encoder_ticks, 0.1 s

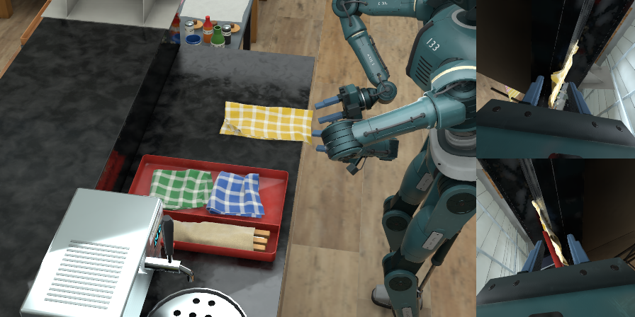R joints 78 20 -143 127 -27 -98 42, 386 -63 9, 92 30 -26, -27 0 -96, 46. L joints 78 22 -143 127 -29 -96 42, 384 66 5, 91 -32 -27, 28 0 96, 47. Torso joints 490. Base. Camera 407 1663 1359, 10 -74 -67, -99 -14 1
2935,2279,423,3490,1739,936,2525,46,2934,2294,416,3492,1722,955,2525,47,490,0,0,2048

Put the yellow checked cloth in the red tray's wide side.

2933,2295,451,3475,1742,971,2509,46,2931,2309,442,3480,1724,986,2510,47,489,0,0,2048
